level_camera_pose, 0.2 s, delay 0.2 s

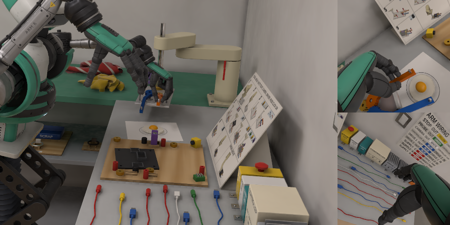R -92 324 1175, 0 100 0, 100 0 -7, 96, tips 15 -12 123, 21 106 124, 4 106 125, -13 107 122, -28 104 102. L 14 596 2013, 0 99 -14, -99 1 10, 6, tips 16 -35 124, 25 -57 126, 7 -57 126, -10 -43 56, -22 -42 51. Base. Camera 713, 2 31 95, 100 -8 0
R477581544500600500600500493096t500500500i500500500m500500500r500500500l500500500 L503649753500599486401501510006t500500500i500500500m500500500r500500500l500500500 B500500500

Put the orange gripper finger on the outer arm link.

L503650753499599489401501510000t503476491i497511496m499511495
